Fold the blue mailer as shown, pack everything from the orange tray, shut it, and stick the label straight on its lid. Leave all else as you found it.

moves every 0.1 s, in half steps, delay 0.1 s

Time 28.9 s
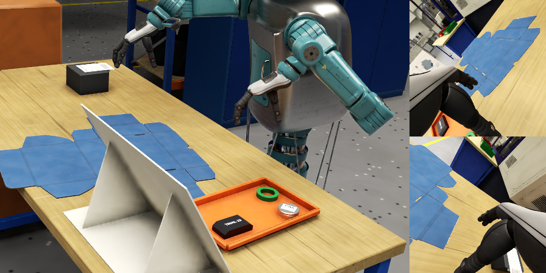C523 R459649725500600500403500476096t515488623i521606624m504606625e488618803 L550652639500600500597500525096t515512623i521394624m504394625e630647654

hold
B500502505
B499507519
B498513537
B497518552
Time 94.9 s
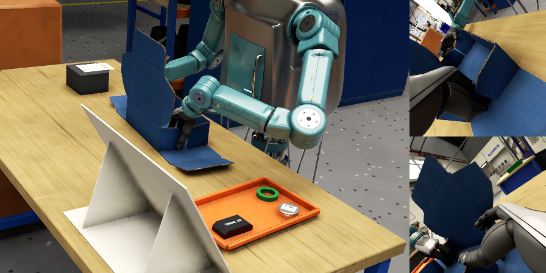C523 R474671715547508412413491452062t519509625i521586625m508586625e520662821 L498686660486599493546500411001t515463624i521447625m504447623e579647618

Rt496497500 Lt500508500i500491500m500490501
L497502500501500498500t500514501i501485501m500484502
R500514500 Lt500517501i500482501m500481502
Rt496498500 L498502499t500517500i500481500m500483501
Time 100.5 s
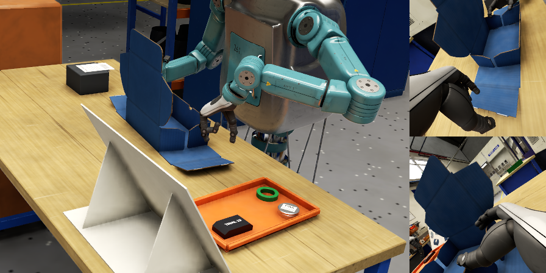C523 R474670714547508412413491452068t520506625i521589625m508589625e520662821 L527666629522597509595481476038t515491624i516419625m506457574e610618606

L525540469502476491500t500499500i499499500m500499500
L517536478501484493500t500501500m500500501
L510524485501490496500t500504500
L502512494i500498500
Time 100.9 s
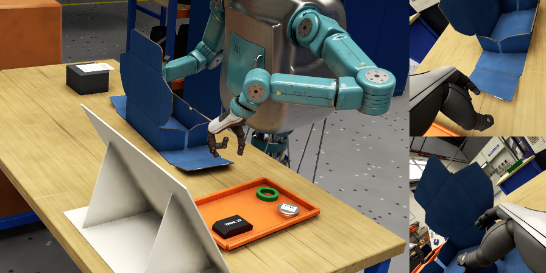C523 R474670714547508412413491452068t520506625i521589625m508589625e520662821 L532673624526595514596475490034t515487624i515420625m506456574e613615606

hold
hold
L498516499
L497532497
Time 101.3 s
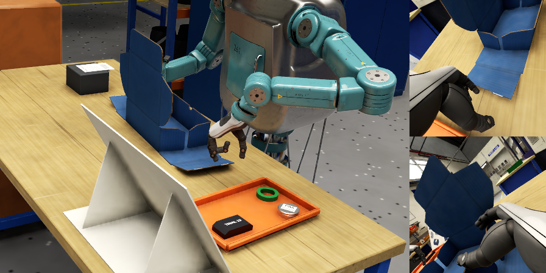C523 R474670714547508412413491452068t520506625i521589625m508589625e520662821 L533674623527595515596475491036t515488624i515418625m506457574e614615606

L494548500503500500500
L492550503506500502500
L491530511518500510500
L490502518532502518500
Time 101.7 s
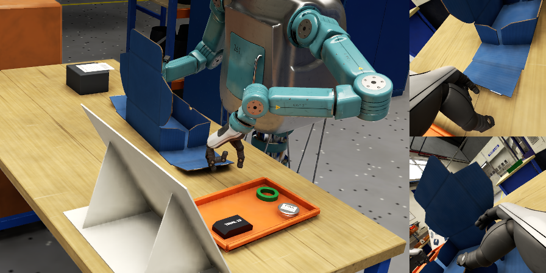C523 R474670714547508412413491452068t520506625i521589625m508589625e520662821 L532682623526595517596475491036t515488624i515418625m506457574e613620607

L491482513543502524500
L491474511549504529500
L489474509548510534500
L488480511542516540500i501497500
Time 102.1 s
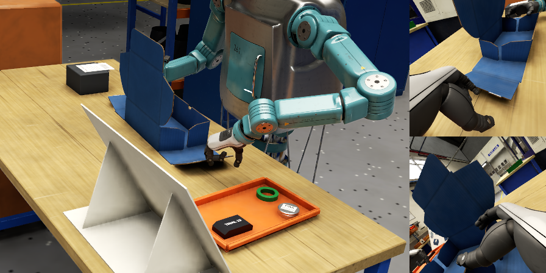C523 R474671714547508412413491452068t520506625i521589625m508589625e520662821 L530680627512590543599494485035t515488624i514420625m506457574e616619608

L485486514537520543500i501496501
L484488518530524545500
L480488525522526548500i501496500
L475488531516526551500
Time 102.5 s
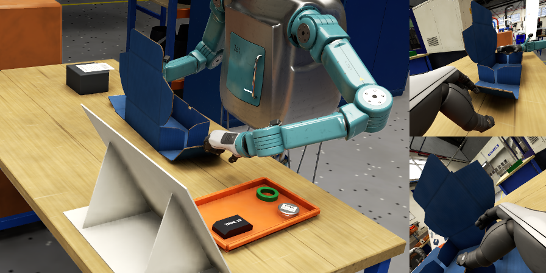C523 R474670714547508412413491452068t520506625i521589625m508590625e520662821 L526676630494576564593529475036t515488624i515418626m506457574e615630613

L469486542506524553500
Rt495501500i500499500 L462480552498522557500
Rt495503500i500498500m496497500 L457476561490518557500e470546525
Rt495504500i500497500m496497500 L453476565484516555500
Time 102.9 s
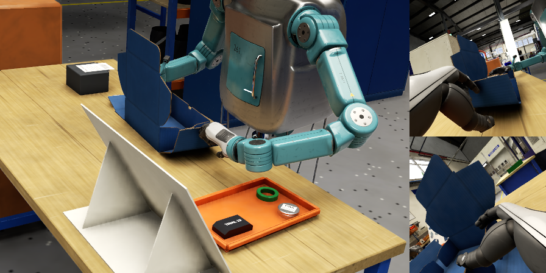C523 R474670714547508412413491452069t520506625i521589625m508591625e520662821 L520672638477567571569562464036t515488624i516418625m506457574e609645619

Rt495502500 L449480570482520548500
Rt495500499i499500500m496499500 L447484573481522539500i499499500
Rt495499499 L449494570486518525500
Rt495498500i500502500 L457504564494510513500i499501500
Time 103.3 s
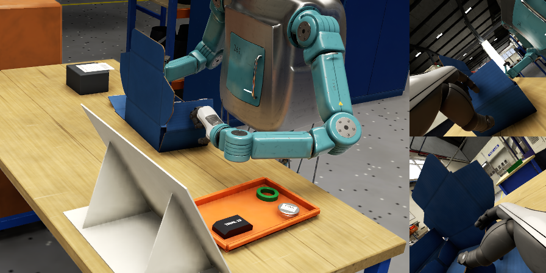C523 R474671714547508412413491452064t520508625i521586625m508589625e520662821 L509668652463564567538576448037t515488624i516416625m506457574e601653624

L469508550498504506500i500501501
Rm496500500 L480508535i500502501
Rt495498500 L488506519
L495506506
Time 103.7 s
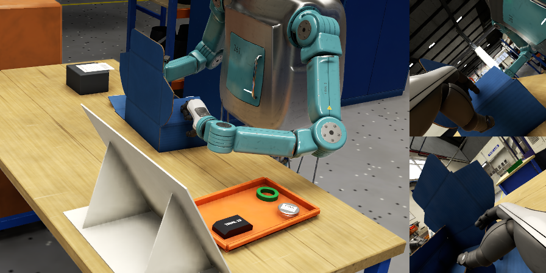C523 R474671714547508412413491452066t520507625i521588625m508589625e520662821 L503668663462564567530577444036t515488624i515418626m506457574e594657627

hold
Ri500501500
Li500499499
L499504502495500496500t500495500i500503499
L496508505487498491500i500504499e502484483
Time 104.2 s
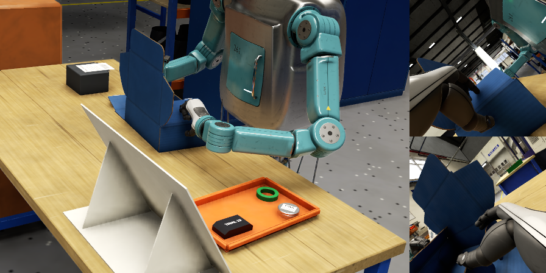C523 R474671714547508412413491452067t520507625i521588625m508589625e520662821 L502669663462564567530577444036t515488624i515418625m506457574e594657627

L494510510476498485500i500505500
L492512512466498481500t500496500
L492514512459498477500i501505500
L492512509457500476500i501505500
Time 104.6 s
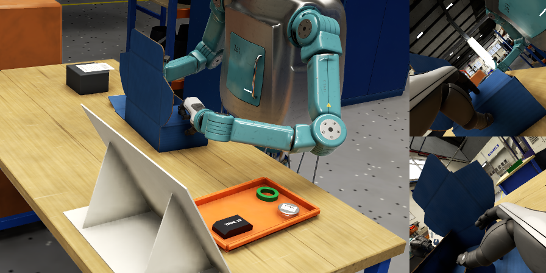C523 R474671714547508412413491452067t520507625i521588625m508589625e520662821 L502670665468576556537565433030t515483624i515420625m506457574e593653623

Rt495499499 L492510509459500474500t500498500
L494510510459500474500t500496500i500506500m500500498
L494512510457500476500t500494499i500506499
L495512509457500476500t500494499i500506499m500500497
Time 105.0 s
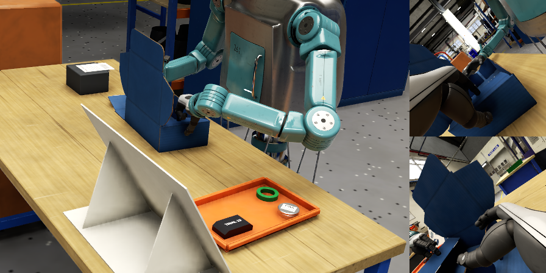C523 R474671714547508412413491452067t520507625i521588625m508589625e520662821 L501673666483594530546535418025t515480624i515425625m506457574e586646617

L493514508457500476500t500502501i500499501m500500502
L493514508457500476500t500504501
L493514508459500477500t500505500i500496501
L496516505459500477500t500502500i500496501
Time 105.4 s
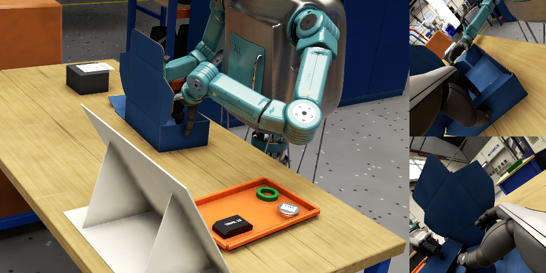C523 R474671714547508412413491452067t520507624i521588625m508589625e520662821 L501676667502600496549496413023t515480625i515427625m506457574e569642616

L497516503463500478500
Rt495498500 L496512502470500482500
L497508500482498490500t500499500
hold
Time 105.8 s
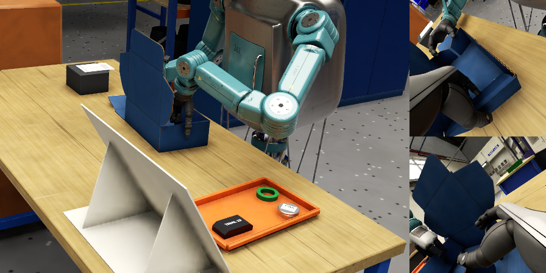C523 R474671714547508412413491452067t520507625i521588625m508589625e520662821 L500678666515595473547469417025t515481625i515425626m506457575e559641620

L501504498498500499500
Li499499500
hold
Lt500497500i500501500
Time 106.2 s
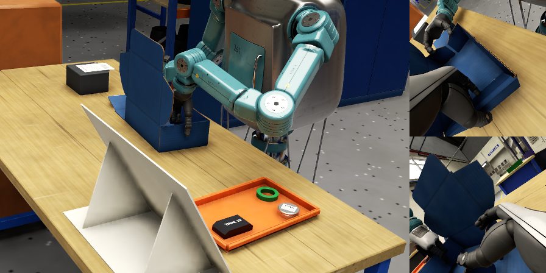C523 R474671714547508412413491452067t520507625i521588625m508589625e520662821 L501678666516594471548467418025t515481624i515425626m506457575e559640620

Lt500495500
Lt500495500i500502500
Lt500495500
Lt500496500
Lt500494499i501508499m500500499
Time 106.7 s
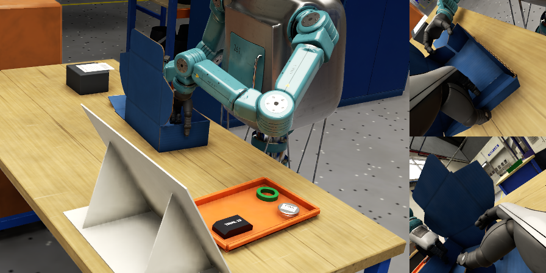C523 R474671714547508412413491452067t520507625i521588625m508589625e520662821 L501678666516594471547467418020t515476625i515426626m506457575e559640620

Li501509498m500500498
L500502497t501492498i501511498m500500497
L500500497t501491498i501510498m500500497
L501500496t501490498i501511498
